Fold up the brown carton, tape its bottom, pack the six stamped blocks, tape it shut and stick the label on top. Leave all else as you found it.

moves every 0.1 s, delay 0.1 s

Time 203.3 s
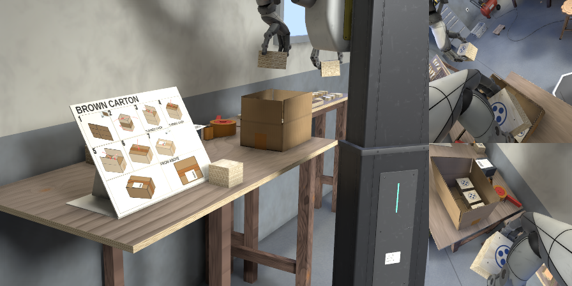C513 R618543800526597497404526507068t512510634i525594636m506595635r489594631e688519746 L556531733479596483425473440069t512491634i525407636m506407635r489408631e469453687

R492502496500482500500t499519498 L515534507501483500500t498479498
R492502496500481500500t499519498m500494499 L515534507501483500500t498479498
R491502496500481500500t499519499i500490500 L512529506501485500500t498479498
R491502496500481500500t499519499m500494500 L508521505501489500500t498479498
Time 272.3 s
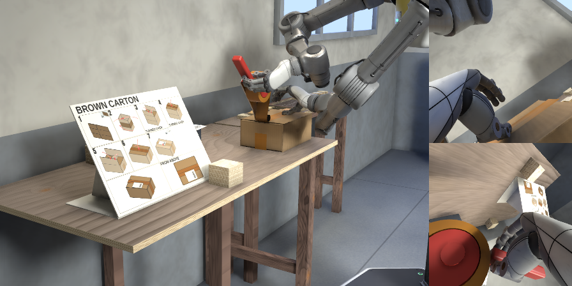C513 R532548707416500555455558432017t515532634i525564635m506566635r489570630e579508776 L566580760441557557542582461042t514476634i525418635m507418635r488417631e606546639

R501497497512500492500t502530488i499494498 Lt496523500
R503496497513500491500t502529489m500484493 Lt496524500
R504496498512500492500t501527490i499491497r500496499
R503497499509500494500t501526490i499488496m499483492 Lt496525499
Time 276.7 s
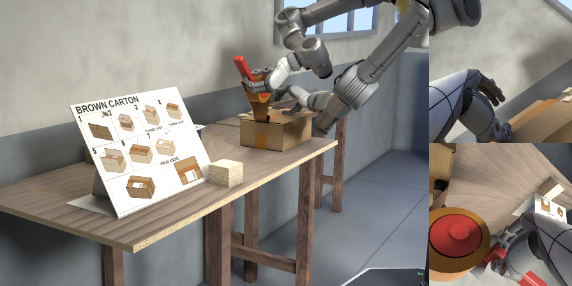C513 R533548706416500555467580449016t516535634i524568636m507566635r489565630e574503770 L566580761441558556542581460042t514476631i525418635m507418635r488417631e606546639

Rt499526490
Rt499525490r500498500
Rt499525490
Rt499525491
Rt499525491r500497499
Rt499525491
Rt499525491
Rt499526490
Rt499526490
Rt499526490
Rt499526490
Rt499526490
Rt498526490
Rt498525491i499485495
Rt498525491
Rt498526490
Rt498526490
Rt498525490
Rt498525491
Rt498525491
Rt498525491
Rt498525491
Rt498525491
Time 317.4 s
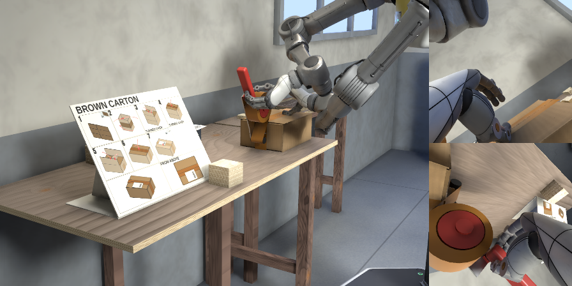C513 R534561707416500555464575445017t516533634i524568635m507564635r489560630e579512771 L566580760441558556542581460042t514476631i525418635m507418635r488417631e606546639

Rt496526491
Rt496526491
Rt496526491
Rt496526491r500499500
Rt496526491
Rt496526491
Rt496526491r500498499
Rt496526491
Rt496526491
Rt496526491
Rt496526491
R498499497500500500500t496526491
R494496493498500502500t496526490
R491493490496500503500t496526491
R491492489495500503500t496526491i498482493e496497494
R494494492497500502500t496526491e497497496
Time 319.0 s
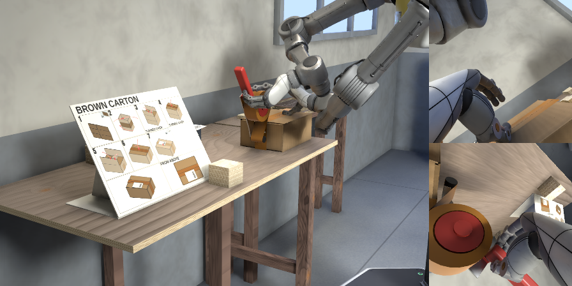C513 R531560704417500555462572442017t516532634i525567635m507564635r489560630e578512770 L566580760441558556542581460042t514476631i525418635m507418635r488417631e606546639

R498497496499499501500t496526491e498498498
Rt496527491e499498500
Rt496527491
R501499500t496527490
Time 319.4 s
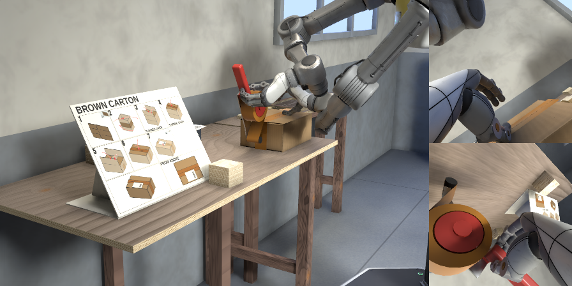C513 R530559702416500555460568439017t516532634i525567635m507564635r489560630e578511769 L566580760441558556542581460042t514476631i525418635m507418635r488417631e606546639

Rt496527490
R501499500t496527490
Rt496527490
Rt496526490
Rt496526490
Rt496526490
Rt496526491
Rt496526491
Rt496527491
Rt496527491
Rt496527490
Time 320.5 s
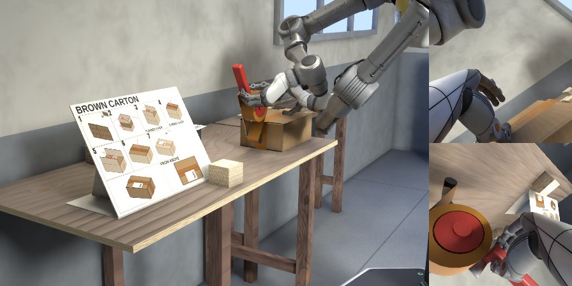C513 R530559702416500555460568439017t516532634i525567635m507564635r489560630e578511769 L566580760441558556542581460042t514476631i525418635m507418635r488417631e606546639

Rt496527490
Rt496527490
Rt496527490
Rt496526490
Rt496526491
Rt496526491
Rt496526491
Rt497527490
Rt497527490
Rt497527491
Rt497526491
Rt497526491
Rt497527490
Rt497527490
Rt497527490
Rt497527490
Rt497526491
Rt497526491
Rt497527490
Rt497527490
Rt497527491m499490495
Rt497526491
Rt497526491
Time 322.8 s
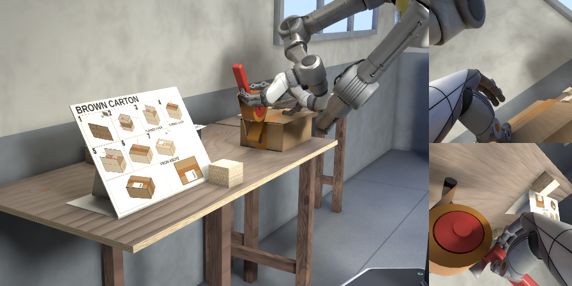C513 R530559702416500555460568439017t516532634i525567635m507564635r489560630e578511769 L566580760441558556542581460042t514476631i525418635m507418635r488417631e606546639

Rt497527490
Rt497527490
Rt497527491
Rt497527491
Rt497527491
Rt497527490
Rt497527490
Rt497527490
Rt497526491
Rt497526491
Rt497526491
Rt497527490
Rt497527490
Rt497526491
Rt497526491
Rt497526491
Rt497527491
Rt497527491
Rt497527490
Rt497527490
Rt497527490r499497498
Rt497526491
Rt497526491r500497499
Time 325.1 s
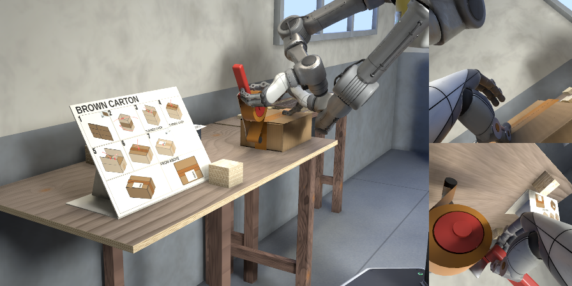C513 R530559702416500555460568439017t516532634i525567635m507564635r488560630e578511769 L566580760441558556542581460042t514476631i525418635m507418635r488417631e606546639

Rt497526491r500498499
Rt497527491
Rt497527491
Rt497527490
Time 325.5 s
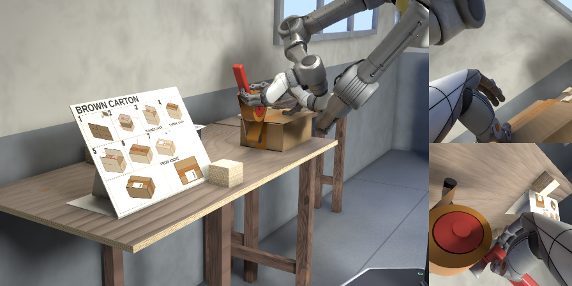C513 R530559702416500555460568439017t516532634i525567635m507564635r488560629e578511769 L566580760441558556542581460042t514476631i525418635m507418635r488417631e606546639

Rt497527490
Rt497527490r500499499
Rt497527491
Rt496526491
Rt496527490
Rt496527490
Rt496527490
Rt496527490
Rt496527490
Rt496527490r500499500
Rt496527490
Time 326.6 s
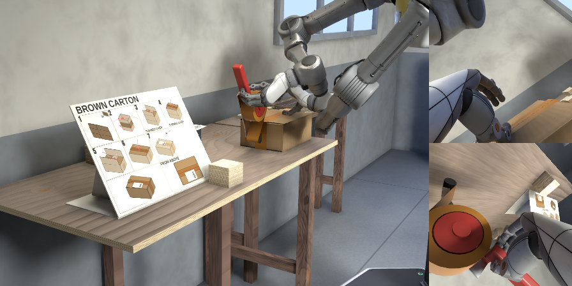C513 R530559702416500555460568439017t516533634i525567635m507564635r488561629e578511769 L566580760441558556542581460042t514476631i525418635m507418635r488417631e606546639

Rt496527490
Rt496526490
Rt496526490
Rt496526490
Rt496526490
Rt496526491
Rt496526491
Rt496526491
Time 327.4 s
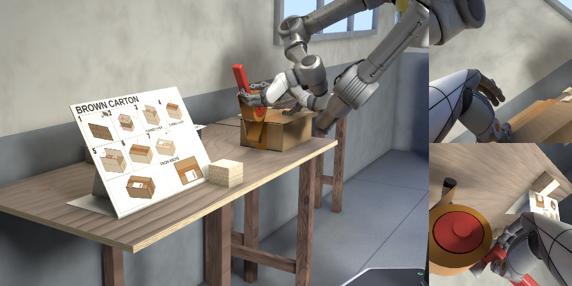C513 R530559702416500555460568439017t516533634i525567635m507564635r488561629e578511769 L566580760441558556542581460042t514476631i525418635m507418635r488417631e606546639

Rt496526491
Rt496527491
Rt496527490
Rt496527490
Rt496527490
Rt496527490
Rt496527490
Rt496527490
Rt496527490
Rt496527490
Rt496527490
Rt495527490
Rt495527490
Rt495527490
Rt495527490
Rt495527490
Rt495527490
Rt495527490
Rt495527490
Rt495527490
Rt495527490
Rt495527490r501499500
Rt495527490
Rt495527490
Rt495527490r500498499
Rt495527490
Rt495527490
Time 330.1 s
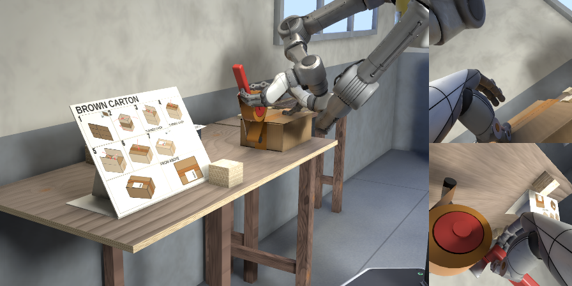C513 R530559702416500555460568439017t516533634i525567635m507564635r489561630e578511769 L566580760441558556542581460042t514476631i525418635m507418635r488417631e606546639

Rt495527490
Rt495527490
Rt495527490
Rt495527490r500499500
Rt495527490
Rt495527490
Rt495527490r500498499
Rt495527490
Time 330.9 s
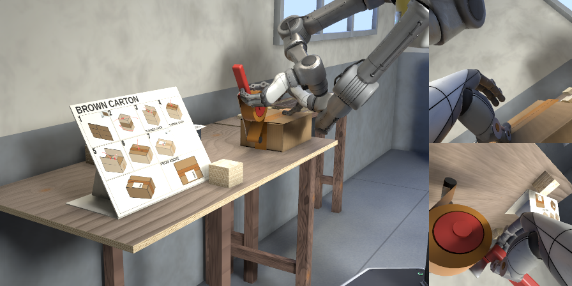C513 R530559702416500555460568439017t516533634i525567635m507564635r489561630e578511769 L566580760441558556542581460042t514476631i525418635m507418635r488417631e606546639

Rt495527490
Rt495527490
Rt495527490
Rt495527490r500499500
Rt495527490
Rt495527490
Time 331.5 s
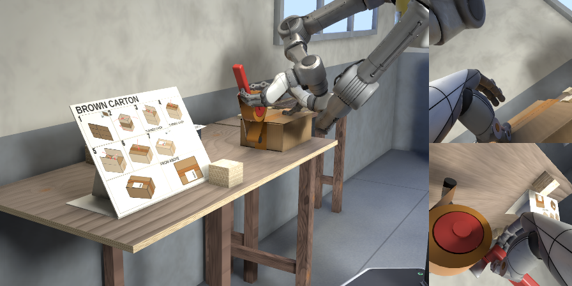C513 R530559702416500555460568439017t516533634i525567635m507564635r489561630e578511769 L566580760441558556542581460042t514476631i525418635m507418635r488417631e606546639

Rt495527490r500498499
Rt495527490
Rt495527490
Rt495527490
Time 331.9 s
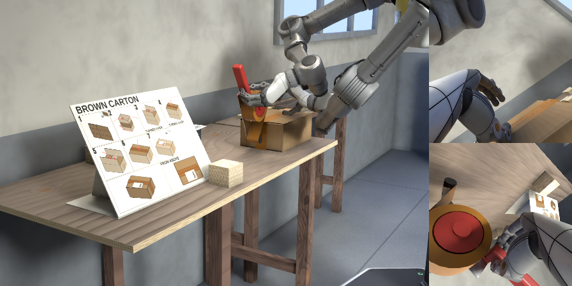C513 R530559702416500555460568439017t516533634i525567635m507564635r489561630e578511769 L566580760441558556542581460042t514476631i525418635m507418635r488417631e606546639

Rt495527490
Rt495527490
Rt495527490
Rt495527490
Rt495527490
Rt495527490
Rt495527490r500499500
Rt495527490 Le496496504
Rt495527490 Le490491506
Rt495527490r500498499 Le488489507
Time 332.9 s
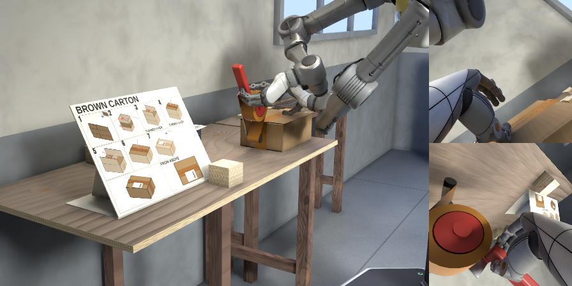C513 R530559702416500555460568439017t516533634i525567635m507564635r489561630e578511769 L566580760441558556542581460042t514476631i525418635m507418635r488417631e605545639

R501494501500500500500t495527490 L502500499e490491505
R501486502499500501500t495527490 L505492500500500501500e494494502
R502475505498501502500t495527490 L516483505498499502500e500499503
R504463507497501503500t495527490 L530477512495498503500t499508500e507504509
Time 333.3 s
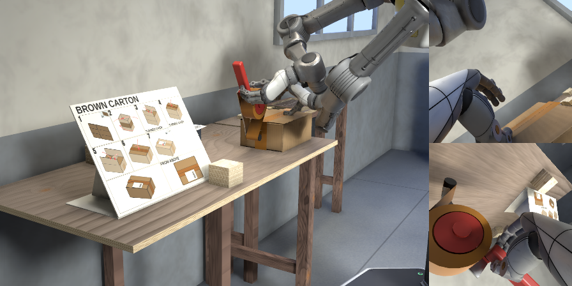C513 R529556703416500555460567438017t516533634i525567635m507564635r489561630e578510770 L567578761441559556542581459053t513487631i525418635m507418635r488417631e600541641

R505454509495500504500t495527490 L541475518492498503500t501495502e514507516
R505452511494500504500t495527490 L546478520491498504500t501490503e519507522
R505454514493500505500t495527490 L543483519492498504500e519505524
R505457518492500507500t495527490 L533488514493498502500t501494501e515503520
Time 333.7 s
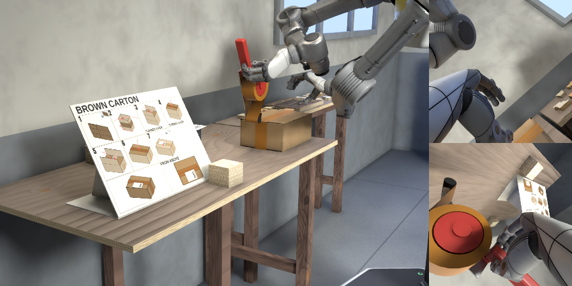C513 R531538708416501555456559432017t516533634i525567635m507564635r489561630e577502777 L584569769437562547540578451050t513485634i525418635m507418635r488417631e606544647

R505461521490501508500t495527490 L520492508496499501500
R506464524489501508500t495527490 L510496503
R506470522490500508500t495527490
R505477517493500507500t495527490e513489523 L501499498500500500500
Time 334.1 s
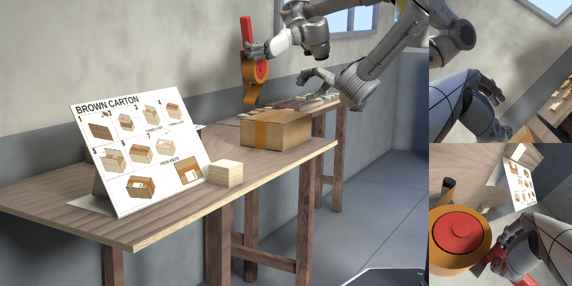C513 R533522718416501555451542424017t516532634i525567635m507564635r489561630e582495790 L591566772435563543539576448046t513481634i525418635m507418635r488417631e610545653

R503486510496501504500t495527490i498483494e507492513
Rt495527490e502496504
Rt495527490
Rt495527490
